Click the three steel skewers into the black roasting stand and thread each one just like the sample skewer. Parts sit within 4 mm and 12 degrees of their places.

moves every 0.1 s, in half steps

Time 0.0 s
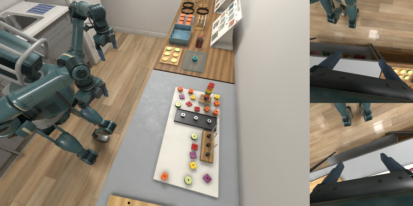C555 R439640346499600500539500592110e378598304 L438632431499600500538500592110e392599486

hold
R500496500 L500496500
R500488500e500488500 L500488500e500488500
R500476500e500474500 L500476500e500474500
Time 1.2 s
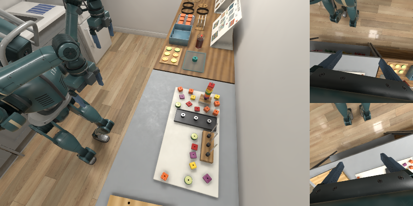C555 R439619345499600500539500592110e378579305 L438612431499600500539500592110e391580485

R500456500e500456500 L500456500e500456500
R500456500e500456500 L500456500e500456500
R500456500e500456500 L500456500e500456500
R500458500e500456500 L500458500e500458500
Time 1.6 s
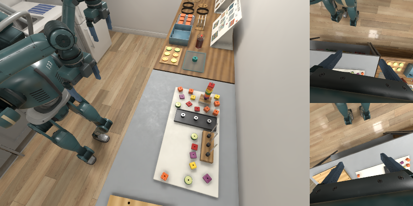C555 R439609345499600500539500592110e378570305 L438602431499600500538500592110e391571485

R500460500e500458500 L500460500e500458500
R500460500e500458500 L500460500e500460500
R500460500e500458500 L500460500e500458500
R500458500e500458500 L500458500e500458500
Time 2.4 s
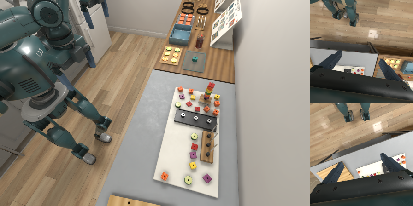C555 R439595346499600500539500592110e378553304 L438588431499600500538500592110e392554485

hold
hold
hold
hold
hold
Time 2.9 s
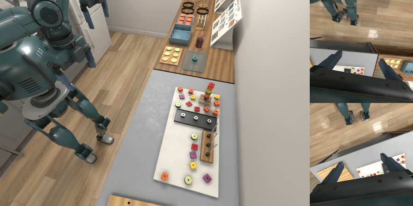C555 R439595345499600500539500592110e378553304 L438588431499600500538500592110e392554486

B500502496
B501506489
B502510481
B504515473
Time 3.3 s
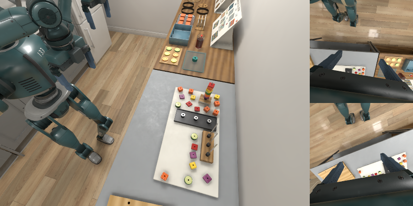C555 R439595345499600501541500591110e377553305 L440588430500600500541500591110e396554486

B505519465
B505522458
B506525452
B507529446
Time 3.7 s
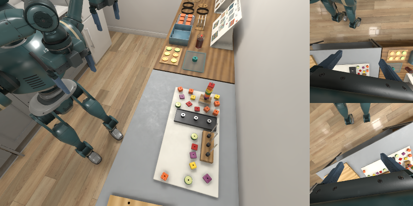C555 R438595340499600501553500585110e373553309 L452588424500600500553500585110e412554486

B508532440
B509534436
B510536432
B510537429
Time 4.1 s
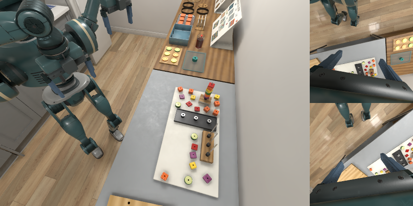C555 R438595336499600501566500575110e367553316 L465588416500600500566500575110e439554483

B510538427
B511539426
B511540425
B511539425
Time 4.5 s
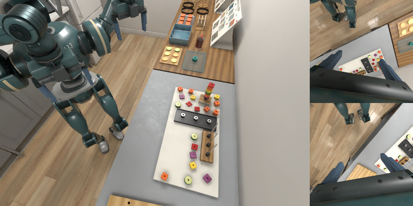C555 R436595329500600501581500559110e362553325 L479588403500600501581500559110e468554473

B510538427
B510537430
B509535433
B509533437
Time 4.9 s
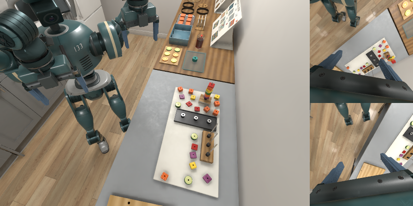C555 R432595323500600501592500539110e360553335 L491588385500600501592500539110e493554458

B508531442
B507528448
B506524454
B505521460
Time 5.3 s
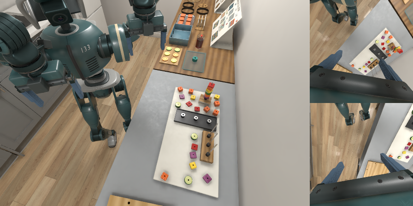C555 R429595320500600501597500525110e359553343 L496588372500600501597500525110e510554444

B504517467
B503513475
B502509483
B501505491
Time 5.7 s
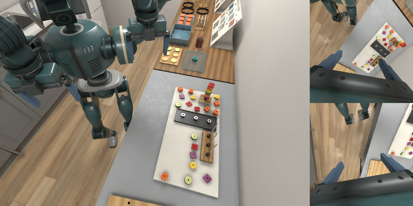C555 R427595319500600501598500518110e359553347 L498588366500600501598500519110e518554435

hold
hold
hold
hold
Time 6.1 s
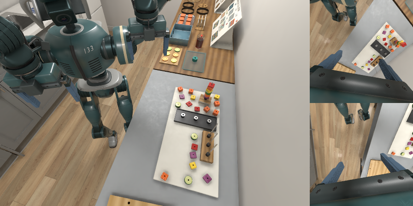C555 R427595319500600501598500518110e359553347 L498588366500600501598500519110e518554435

L504500500500496500500
L510500502498490499500
L516502503497484501500
L522502505496478500500
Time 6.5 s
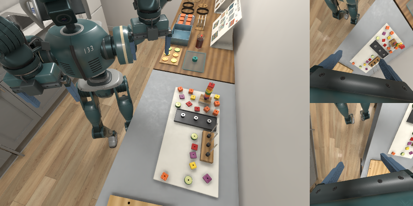C555 R427595319500600501598500518110e359553347 L500588366500600499596501527110e519555436

L528502506496470500500
L534504507496464500500e512518517
L540506509495458502500e516522518
L546510510493452501500e516524523
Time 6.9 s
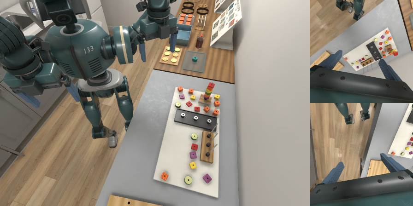C555 R427595318500600501598500518110e359553347 L508589368500600495585503552110e521558440

L549512513493446501500e515526524
L551514514494442504500e517530525
L553516513493438506500e517534525
L557522515493434506500e517538525
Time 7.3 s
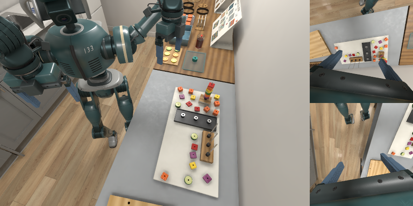C555 R427595319500600501598500518110e359553347 L518592371500600490556508583110e524564445

L557526515495430506500e520540524
L557530515494428508500e521544522
L556536512494426508500e521548521
L554542511495424511500e521550516
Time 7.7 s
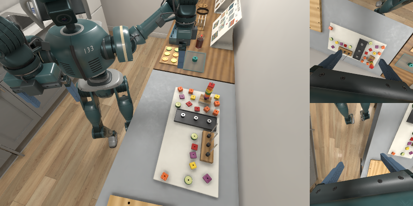C555 R427595319500600501598500518110e359553347 L530599374500599486506514599110e529574450

L551544508497422512500e521550512
L549548504499422513500e524554506
L544550500499422513500e523554502
L539552496499422513500e521550498
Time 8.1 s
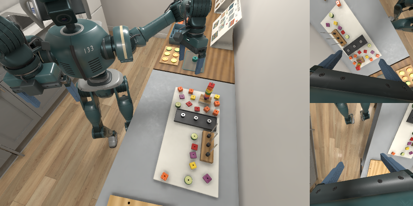C555 R427595319500600501598500518110e359553347 L540609375499599484451513586110e533585452

L535554491500422511500e520552494
L528554486500422511500e522554486
L524554480500424509500e522552481
L520552476500426509500e520548476
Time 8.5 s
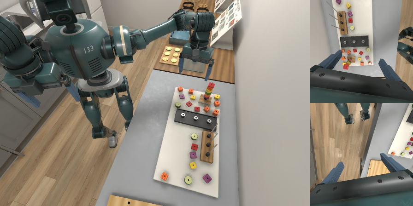C555 R427595319500600501598500518110e359553347 L546621371501599484412508547110e538596449

L515548472501428507500e518540469
L512544468502430505500e517536466
L508540467500432504500e516534464
L506536463497436501500e514530465
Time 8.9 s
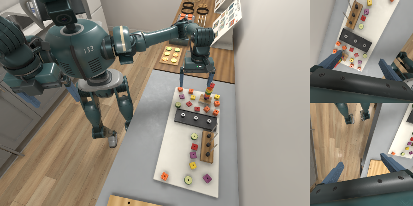C555 R427595319500600501598500518110e359553347 L548630365505599486400505499110e541604443

L502530461496438498500e514524465
L500526461496440498500e511518461
L498518460495442496500e511512461
L500516461494444495500e510508463
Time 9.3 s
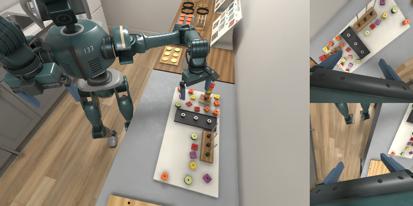C555 R427595319500600501598500518110e359553347 L548635356514598487410507458110e544608435

L498510460492448494500e506508463
L499506464490452493500e505506465
L498504466491456491500e504504467
L497500468489458491500e502498470
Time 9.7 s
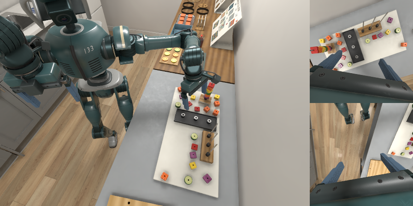C555 R427595319500600501598500518110e359553347 L548636350522597486427507432110e545609427

Re498498499 L498498471488462492500e502494472
L499496473488466492500e498494475
L500492476488470492500e499494478
L499494478490474493500e498492479
